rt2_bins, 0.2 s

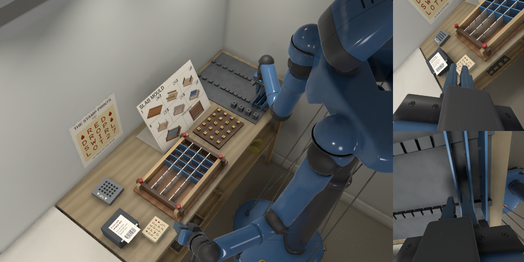R 131 -599 72, 0 0 -100, -82 57 0, 16. L 542 290 251, 49 -66 -57, -82 -14 -55, 10. Base. Camera 484 873 1580, 0 -62 -79, -100 -2 2

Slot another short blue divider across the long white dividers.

0 126 126 113 128 128 128 211 128 128 128 128 128 128 228 128 128 128
